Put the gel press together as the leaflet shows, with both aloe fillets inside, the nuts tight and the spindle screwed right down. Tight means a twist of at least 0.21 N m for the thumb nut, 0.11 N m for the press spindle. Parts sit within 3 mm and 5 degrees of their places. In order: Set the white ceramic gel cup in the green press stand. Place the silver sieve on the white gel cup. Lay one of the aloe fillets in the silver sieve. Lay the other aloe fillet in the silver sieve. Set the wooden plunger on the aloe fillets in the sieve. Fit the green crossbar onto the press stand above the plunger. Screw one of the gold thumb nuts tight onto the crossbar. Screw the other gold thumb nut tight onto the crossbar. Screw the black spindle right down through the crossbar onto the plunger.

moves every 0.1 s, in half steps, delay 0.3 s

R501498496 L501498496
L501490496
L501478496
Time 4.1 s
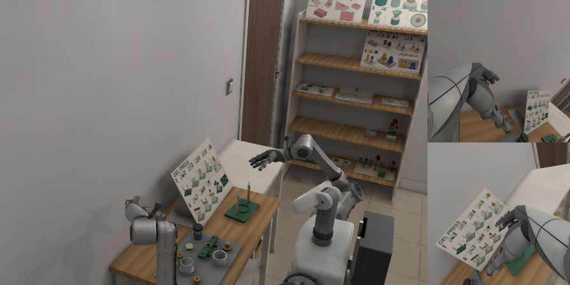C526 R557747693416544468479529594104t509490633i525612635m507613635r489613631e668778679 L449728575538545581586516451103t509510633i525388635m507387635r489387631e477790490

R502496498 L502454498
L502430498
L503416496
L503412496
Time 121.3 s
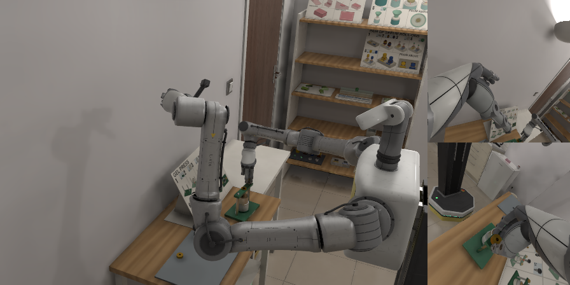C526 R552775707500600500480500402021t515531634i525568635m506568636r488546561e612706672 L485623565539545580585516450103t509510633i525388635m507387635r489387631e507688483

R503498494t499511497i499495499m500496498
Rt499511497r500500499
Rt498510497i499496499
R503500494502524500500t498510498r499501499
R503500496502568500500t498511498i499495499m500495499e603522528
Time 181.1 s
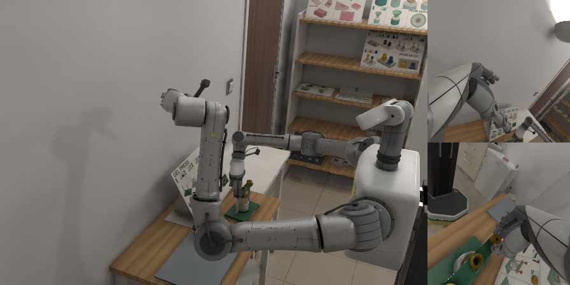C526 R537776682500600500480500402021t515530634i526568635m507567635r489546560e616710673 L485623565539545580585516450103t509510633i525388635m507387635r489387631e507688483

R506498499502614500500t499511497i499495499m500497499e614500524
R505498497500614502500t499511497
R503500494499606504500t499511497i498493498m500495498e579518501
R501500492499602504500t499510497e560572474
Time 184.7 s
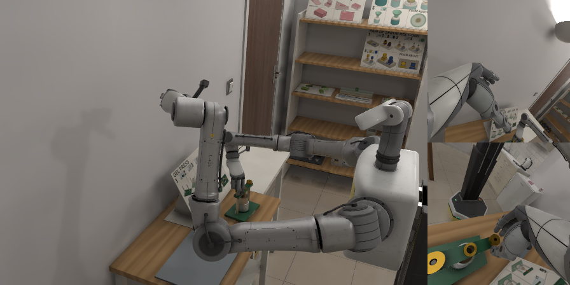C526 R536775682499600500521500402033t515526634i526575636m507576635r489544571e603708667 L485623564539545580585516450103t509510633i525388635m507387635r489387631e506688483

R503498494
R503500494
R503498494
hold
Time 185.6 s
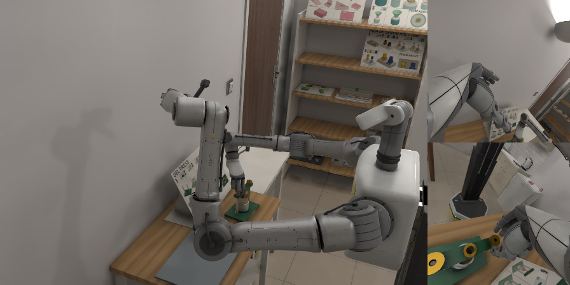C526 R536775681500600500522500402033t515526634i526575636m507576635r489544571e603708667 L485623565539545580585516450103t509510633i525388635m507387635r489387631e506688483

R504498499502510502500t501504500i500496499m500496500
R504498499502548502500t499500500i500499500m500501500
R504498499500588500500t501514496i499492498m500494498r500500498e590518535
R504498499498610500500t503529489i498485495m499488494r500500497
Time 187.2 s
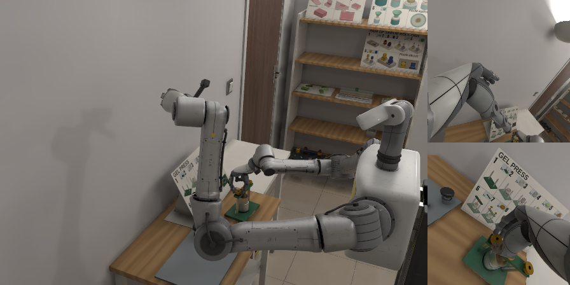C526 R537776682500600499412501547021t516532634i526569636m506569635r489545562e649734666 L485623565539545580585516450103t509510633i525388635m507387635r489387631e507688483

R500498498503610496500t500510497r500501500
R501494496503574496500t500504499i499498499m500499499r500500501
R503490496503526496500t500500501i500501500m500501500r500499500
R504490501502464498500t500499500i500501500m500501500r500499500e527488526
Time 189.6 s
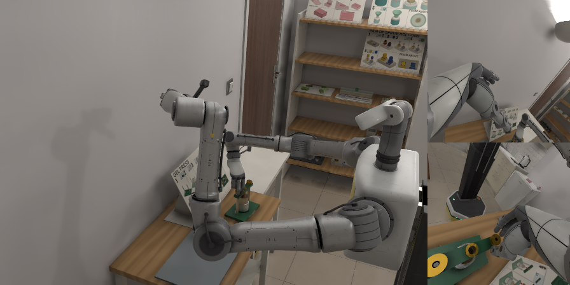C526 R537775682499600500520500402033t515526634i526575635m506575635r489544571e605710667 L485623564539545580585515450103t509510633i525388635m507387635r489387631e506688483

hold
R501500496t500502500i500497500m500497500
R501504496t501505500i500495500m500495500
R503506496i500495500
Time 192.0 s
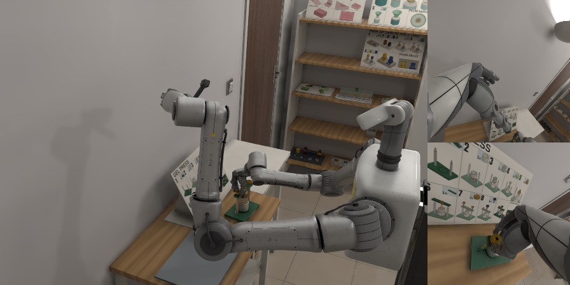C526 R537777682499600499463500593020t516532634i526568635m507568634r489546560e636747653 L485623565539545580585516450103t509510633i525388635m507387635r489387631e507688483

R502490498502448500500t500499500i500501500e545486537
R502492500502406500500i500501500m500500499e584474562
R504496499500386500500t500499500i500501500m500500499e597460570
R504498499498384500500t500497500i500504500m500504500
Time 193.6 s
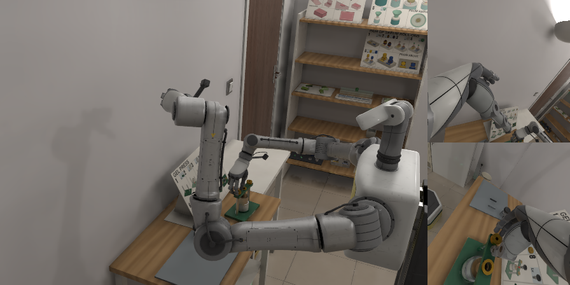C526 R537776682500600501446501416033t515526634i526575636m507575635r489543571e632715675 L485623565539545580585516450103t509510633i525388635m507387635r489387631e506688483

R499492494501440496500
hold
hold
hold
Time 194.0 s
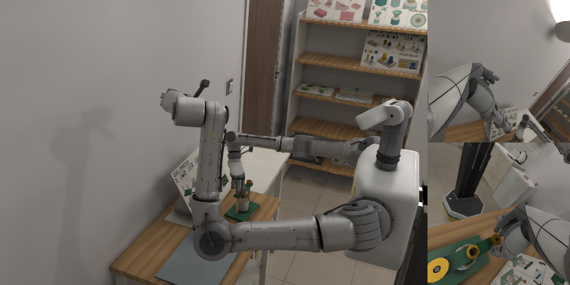C526 R537776682499600500518500402033t515526634i526575636m507575635r489543571e607710668 L485623565539545580585515450103t509510633i525388635m507387635r489387631e506688483

hold
R503502496i500499500m500499500
R503504494t500503501i500495500m500496500
Ri500494500m500495500
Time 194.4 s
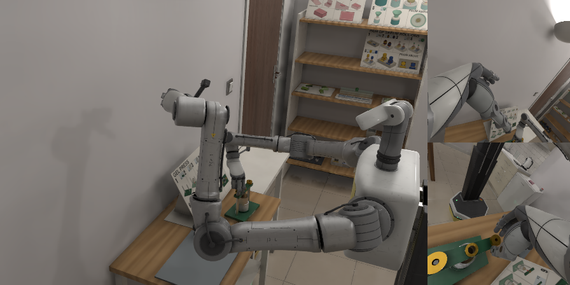C526 R537775682500600500521500402033t515526634i526575636m507575635r489543571e603709666 L486623565539545580585516450103t509510633i525388635m507387635r489387631e506688483

R503498496500508500500t501504500m500495500
R504498499500548500500t500501500i500499500m500499500
R504500499500588500500t501510498i499495499m500496499r500500499
R506498499500610502500t502520494i498491497m500492496r500500497
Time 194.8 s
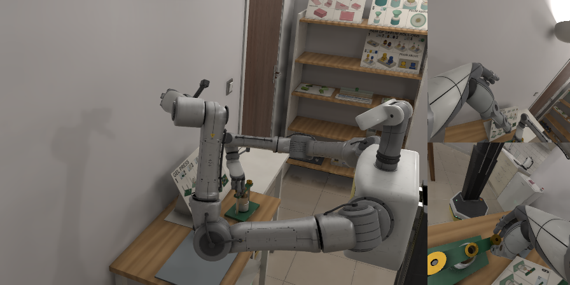C526 R537776682500600500521500402026t515528635i526570636m507571635r489543571e603710666 L485623564539545580585516450103t509510633i525388635m507387635r489387631e506688483

R504496499499616504500t503528491i498486496m499488495e627526532
R505496497500616502500t502524492i498488496m499490496r500500497
R505498497500616502500t502521493r500500497
R503498496501614504500t501518495i498489497m500492497r500500497
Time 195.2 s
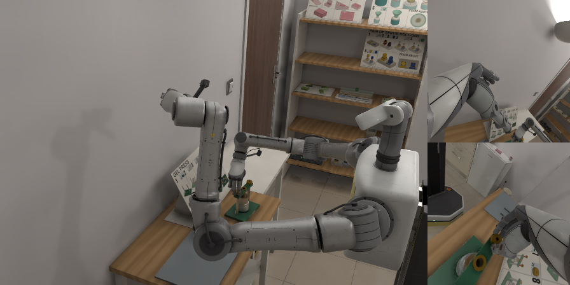C526 R537777682501600501459502409021t515532634i526569635m507568635r489543569e620715672 L485623565539545580585516450103t509510633i525388635m507387635r489387631e506688483

R503496496501610504500t500514496i498492498m501494498r500500497
R501498496501610504500t500512497r500501497e546560472
R501498494501614504500t500509497i499494498m500495498r500501497
R501498494502616502500t500507498i499495498m500497498r500501497
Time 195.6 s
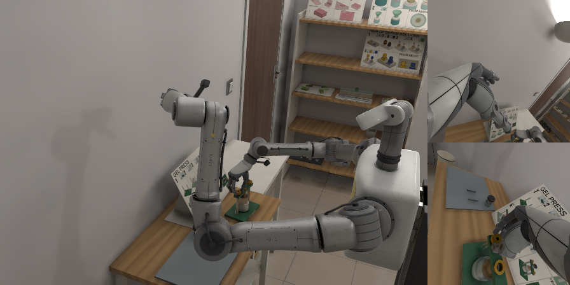C526 R537777682502600501405502468020t516533634i526569636m506568635r489543566e643718675 L485623564539545580585516450103t509510633i525388635m507387635r489387631e507688483

R501498496502616502500t499505499i499496499m500497499r500501498
R501498496504616501500t499506499i499494499r500502499
R501498496504616499500t500512497i499492498m500494498
R501498496502616498500t500514496
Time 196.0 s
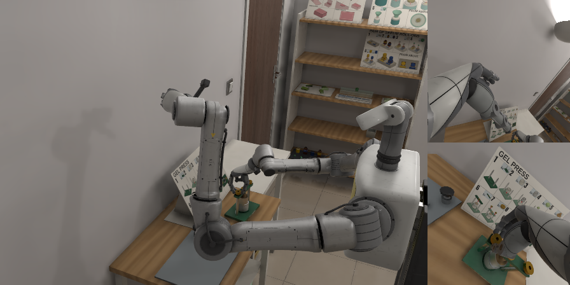C526 R537777682501600499412501547021t515532634i526569635m507569635r489545562e649732668 L485623565539545580585515450103t509510633i525388635m507387635r489387631e506688483

R501496496502610498500t500510497i499494498m500496498r500500499
R501494496503574496500t500504499i499498500m500499500r500500499
R501490496503524496500t500499500i500501500m500501500r500499500
R502490498502464498500i500501500m500501500r500500501e527486526
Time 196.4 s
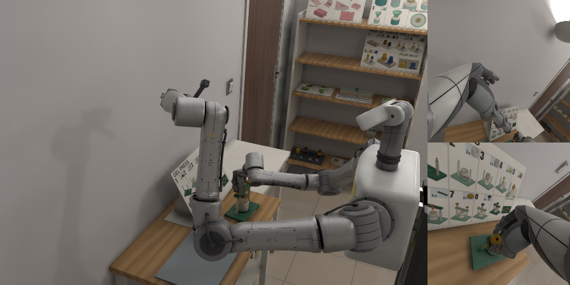C526 R537777682499600499476501597021t515531634i526568635m507568635r489546561e633747654 L485623564539545580585516450103t509510633i525388635m507387635r489387631e506688483

R504492499502416500500t500499500i500501500m500501500e575474553
R504494499500390500500t500499500i500502500m500501500e596460564
R504496499500384500500t500497500i500503500m500503500
R502498498500384502500t499496500i500506500m500505500r500499502
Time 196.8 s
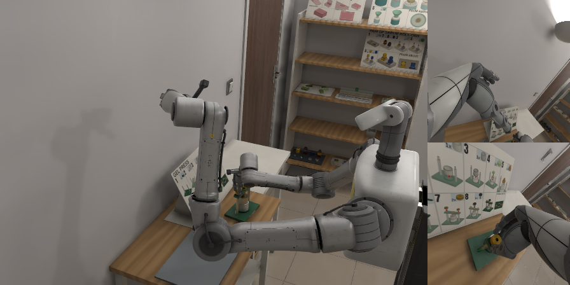C526 R537776682500600500478500598024t515530634i526570636m507570635r489546561e627748650 L485623564539545580585515450103t509510633i525388635m507387635r489387631e506688483

R500498498498384502500i500504500r500498505
R500496498496384501500m500502500r500498507
R502494500495386503500r500499506
R504494503495388503500r500499505
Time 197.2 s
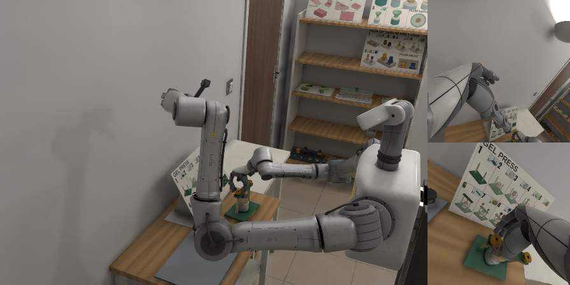C526 R537776681502600501413501550031t515527634i526575636m507574635r489545563e645738663 L485623565539545580585516450103t509510633i525388635m507387635r489387631e507688483

R504494503498390502500
R500494500498390502500
R499492496496386501500
R497492494496384499500
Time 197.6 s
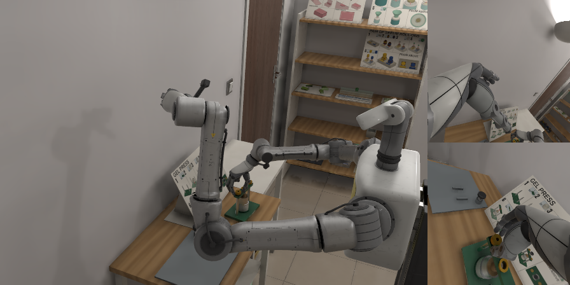C526 R537776682501600501405502470034t514526634i526575636m507575635r489543570e648719675 L485623565539545580585516450103t509510633i525388635m507387635r489387631e506688483

R499494494496384499500
R499494494498384498500
R501494494500388498500
R501492492500422498500
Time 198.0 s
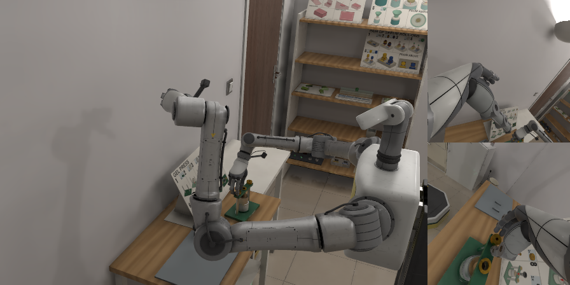C526 R537776682499600501457501410034t514526634i526575636m507575635r489543571e629713675 L485623565539545580585516450103t509510633i525388635m507387635r489387631e507688483

R503494492501466496500
R505496497
hold
R502496498500500500500
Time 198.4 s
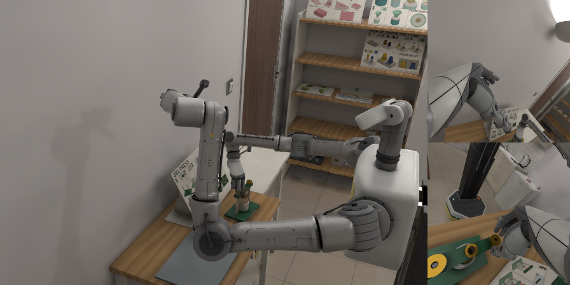C526 R537775682499600500520500402034t514526634i526575636m507575635r489543571e605709668 L485623564539545580585515450103t509510633i525388635m507387635r489387631e507688483

hold
Rt500501500i500497500m500499500
R503500496t501505500i500494500m500495500
R503504496i500494500
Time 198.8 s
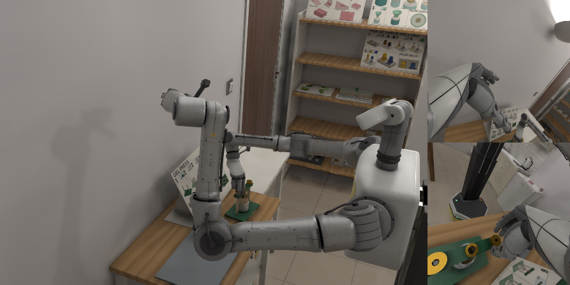C526 R537775682500600500521500402034t514526634i526575636m507575635r489543571e603709667 L485623565539545580585516450103t509510633i525388635m507387635r489387631e507688483

R503504496t501505500m500495500
R503500496500504500500t500502499i499497499m500499499
R503498496500538500500t501512497i499493498m499495498r500501498
R505500497502582500500t502522493i498488496m499491496r500500497
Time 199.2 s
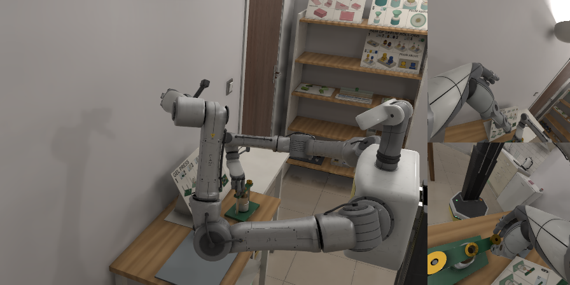C526 R537776682500600500521500402025t515529634i526570636m507571635r489543571e603709666 L485623564539545580585516450103t509510633i525388635m507387635r489387631e507688483

R506500499500608500500t503528490i498486495m499489495r500500497e620526541
R506498499500616502500t502526491m500492497r500500497
R506498499500616502500t502525492r500500497
R506498497500616502500t502523492i498487496r500500497
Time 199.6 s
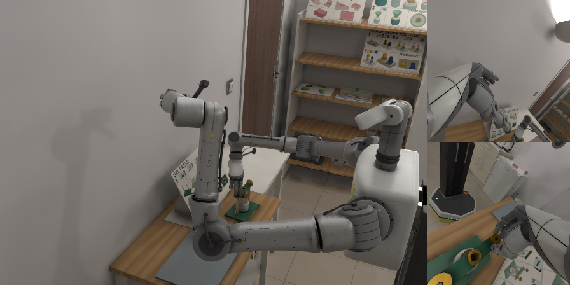C526 R536777682501600501483501401020t515531634i526568635m506566633r489544569e612711670 L485623565539545580585515450103t509510633i525388635m507387635r489387631e506688483

R505498495499614504500t501521493m500493497r500501497e599524502
R505500493499612504500t501517495i498489497m500495498r500501497e577552482
R503498492499612504500t500514496i498491498m500496499r500501497e549574466
R501498492502612502500t500512497i498492498m500497499r500501497e523588453
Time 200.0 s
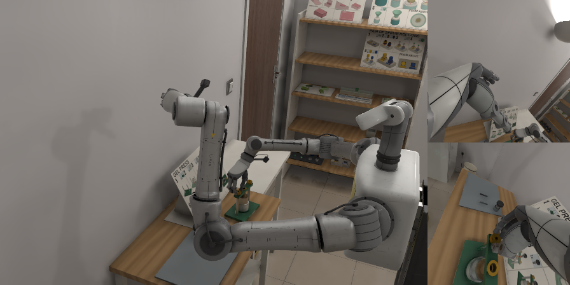C526 R537777682502600501416502446019t516533634i527569635m506567634r489544565e637715676 L485623565539545580585516450103t509510633i525388635m507387635r489387631e506688483

R501500492504614503500t500510497
R499500492504616503500t500509498i498493498m500497499r500501498
R499500494502616500500t500509498m500498499r500501499
R499500494502616500500t500510497
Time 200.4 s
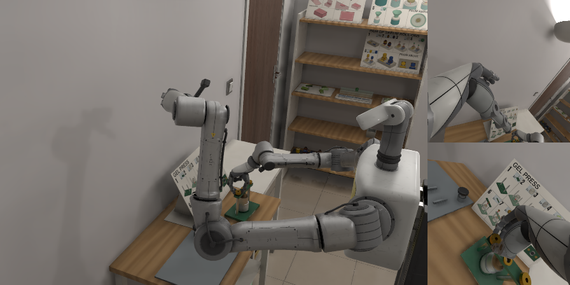C526 R537776682501600499403501524020t516532634i526569636m507567634r489545561e649727671 L486623565539545580585516450103t509510633i525388635m507387635r489387631e506688483

R499500494502616498500t500511497i499493498m500497499
R499498494503614496500t500511497m500498499
R499496494503582496500t500505499i500497499m500499500e409512455
R499492496t500500501i500501500m500501500
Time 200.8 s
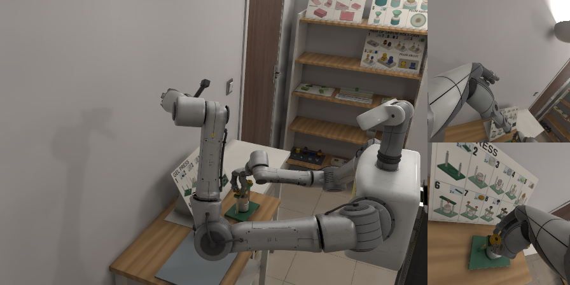C526 R537777682499600499453501588021t515531634i526569635m506567634r489546560e639744657 L485623565539545580585516450103t509510633i525388635m507387635r489387631e507688483

R500490498502474498500t500499500
R500492498502422500500t500499500i499501500
R502496498500394500500t500499499i500501500m500500499
R504496499500386500500t500498500i500503500m500501500e594450568
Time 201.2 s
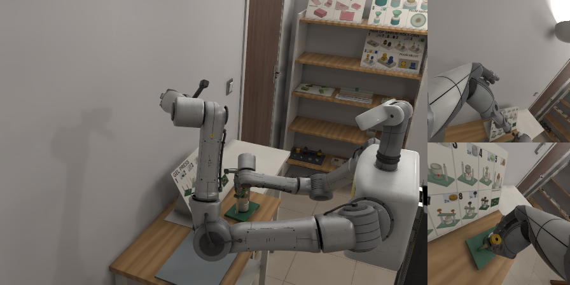C526 R537776682500600499495501600023t515530635i526570636m506569635r489546560e624749648 L485623565539545580585515450103t509510633i525388635m507387635r489387631e506688483

R502496498500384502500t499496500i500504500m500504500
R502498498498384502500t500497500m500504500
R502498498496384501500i500503500r500499502
R502494498495386503500m500502501r500499505
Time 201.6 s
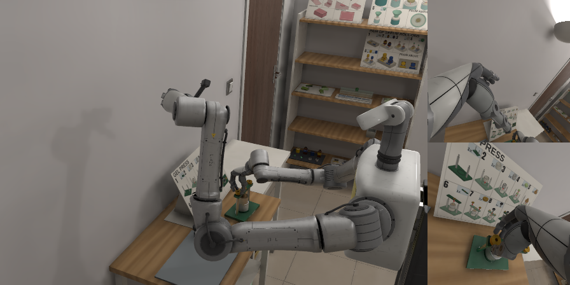C526 R537776682502600501429501570026t515528634i526572635m506570634r489546560e640743659 L486623564539545580585516450103t509510633i525388635m507387635r489387631e507688483

R502494500495388503500r500499506
R502494502498390502500m500501501r500499506
R500494500498390502500r500499506
R499492496496386501500r500499505
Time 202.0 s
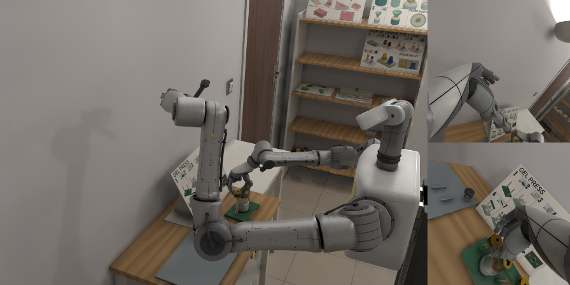C526 R537776681502600501400502494033t515526634i526575635m506574635r489545563e649725672 L485623565539545580585516450103t509510633i525388635m507387635r489387631e507688483

R499492494496384501500
R499492494496384499500m500501500
R501496494498384498500
R499494494500384498500
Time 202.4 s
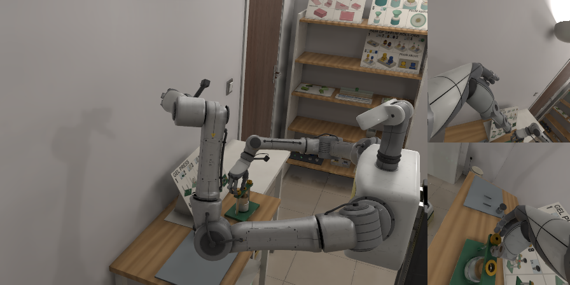C526 R537776682500600501435501424033t515526634i526575635m506575635r489544571e636715676 L485623565539545580585516450103t509510633i525388635m507387635r489387631e506688483

R501492494500412498500
R501492494501458496500
hold
hold
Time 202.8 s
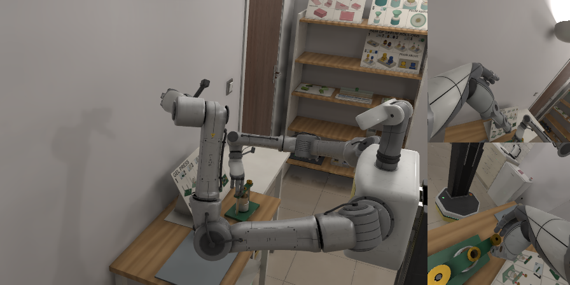C526 R536776682498600500511500401034t515526634i526575635m506575635r489544571e610711669 L485623565539545580585516450103t509510633i525388635m507387635r489387631e507688483

hold
R503498496500500500500
Rt500502500i500498500m500498500
R503502496t501504500i500495500m500495500
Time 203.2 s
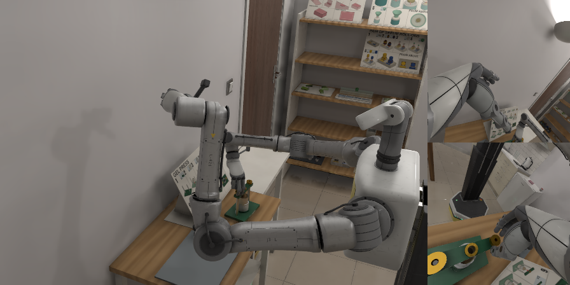C526 R537775682500600500521500402034t515526634i526575635m506576635r489544571e603709667 L486623565539545580585516450103t509510633i525388635m507387635r489387631e506688483

R505504497t501504500i500495500
Rt501504500i500495500m500495500
R505500497500512500500t500500501
R502498498500552500500t501510498i499495499m500496499r500500499
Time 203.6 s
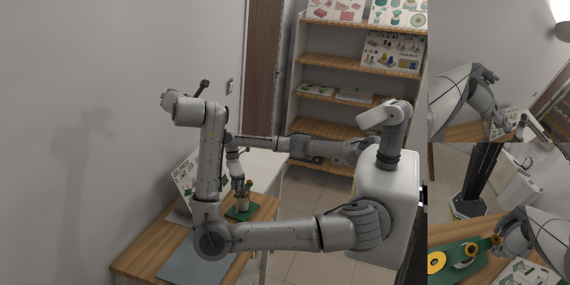C526 R537776682500600500521500402028t515528634i526572636m506572635r489544571e603709666 L485623564539545580585516450103t509510633i525388635m507387635r489387631e507688483

R502498498500592500500t502523492i498490496m500491495r500500497
R504498499500612500500t503531488i498486495m500488494e622524539
R506498499500616502500t502525491i498488496m500491496r500500497
R505496497500616502500t502524492i498486496m500489496r500500497
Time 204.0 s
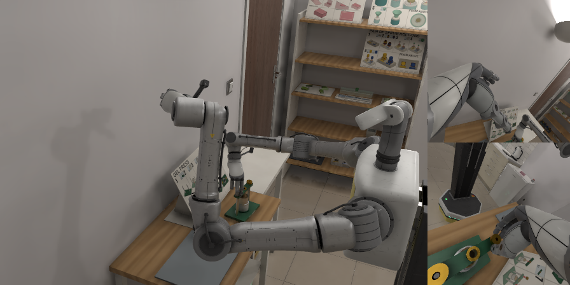C526 R537777682501600501497501400022t515530634i526569636m506568635r489544571e607711668 L485623564539545580585515450103t509510633i525388635m507387635r489387631e506688483

R505496497500616502500t502522492r500500497
R503498494501612504500t501521493i498487496m499490496r500500497e592536495
R503498494501610504500t501517495i498490497m499493498r500501497e570562475
R503498494501612504500t501514496i499492498m500494498r500501497
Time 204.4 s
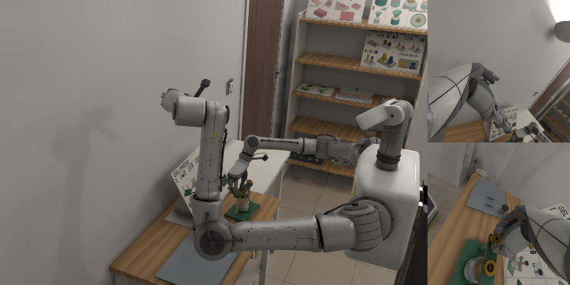C526 R537777682502600500424502435020t516533634i526569635m507568634r489544567e633715676 L485623565539545580585516450103t509510633i525388635m507387635r489387631e506688483

R501498494502614502500t500512497r500501497e511590447
R501498494502614502500t500511497i499493498m500495498
R501498494502614500500t500510497r500501498
R501498494504616501500t500510498m500496499
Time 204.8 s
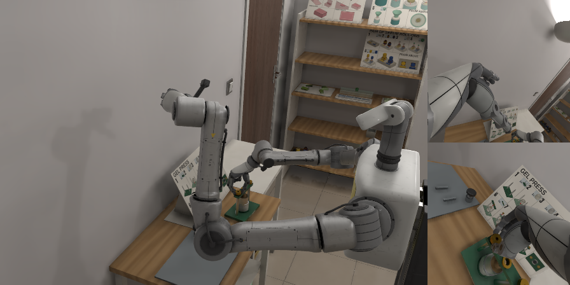C526 R537777682501600499401501510020t516532634i526569636m507568635r489545563e649725672 L485623565539545580585516450103t509510633i525388635m507387635r489387631e506688483

R499498496504616499500t500510498r500501499
R499498496502616498500t500512497m500495499
R501498494503608496500t500510498i499495499m500497499
R501494494503568496500t500504499i500499500m500499500e422508463
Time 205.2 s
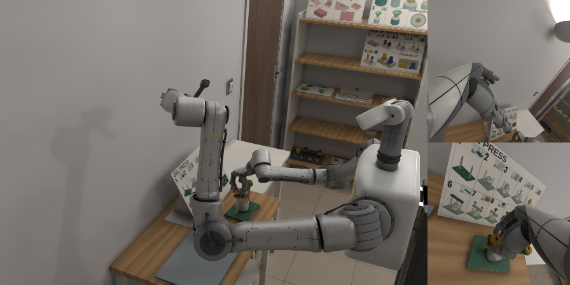C526 R537777682499600499441500580021t515531634i526568635m507568635r489546561e643742659 L485623565539545580585516450103t509510633i525388635m507387635r489387631e507688483

R501490496503518496500t500500499i500501500m500501500
R502490498502458498500t500499500
R502492500500412500500t500499500i500501500m500500499
R504496499500390500500t500499500m500501499e596462566
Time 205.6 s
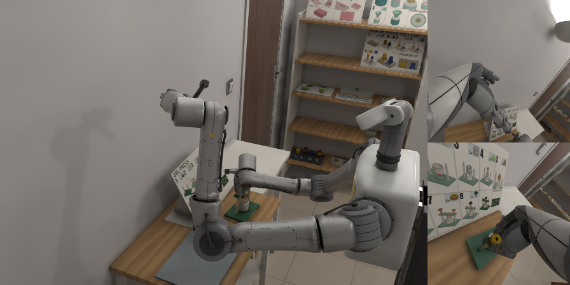C526 R537776682500600499497501600022t515531634i526569636m507569636r489546560e624750647 L485623565539545580585515450103t509510633i525388635m507387635r489387631e507688483

R502498498500386502500t500497500i500503500m500503500
R502498498498384502500t499496500i500504500m500505500
R500498498498384502500t500497500
R502496498497384504500i500503500r500498504
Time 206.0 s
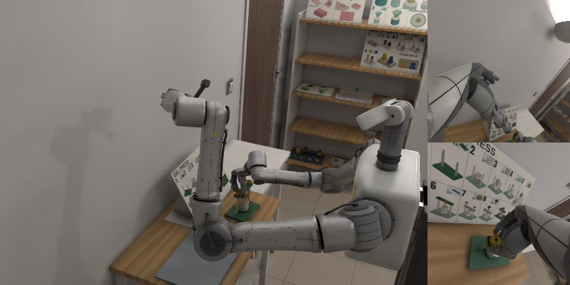C526 R537776682501600501439500580025t515529634i526570636m507570635r489546560e637745656 L486623564539545580585516450103t509510633i525388635m507387635r489387631e506688483

R502496500495386503500r500497507
R504494503496388501500r500497507
R502494500496390501500r500499506
R500494498496390501500m500501500r500500504
